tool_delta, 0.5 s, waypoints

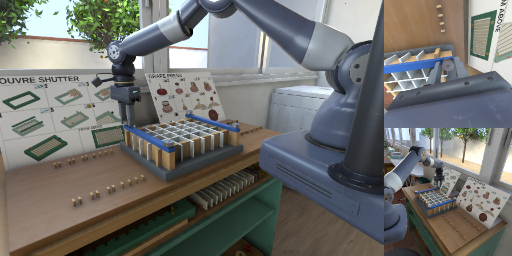R -219 198 714, 0 100 0, -75 0 66, 34. Base. Camera 317, 0 29 96, 100 -2 0

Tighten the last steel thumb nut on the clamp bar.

R500499500500500382500
